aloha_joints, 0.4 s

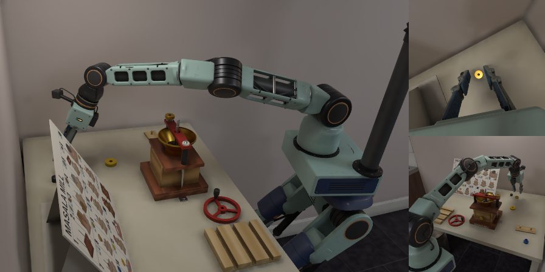R joints -11 71 -46 42 54 55 -23, 834 -46 73, 43 0 -90, 1 -100 0, 40. Torso joints 303. Camera 648 1057 783, -19 -85 -50, -98 16 11
[-0.190, 1.246, -0.811, 0.728, 0.944, 0.961, -0.402, 0.29, 0.303]

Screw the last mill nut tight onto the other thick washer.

[-0.196, 1.304, -0.833, 0.729, 1.003, 0.925, -0.424, 0.29, 0.303]
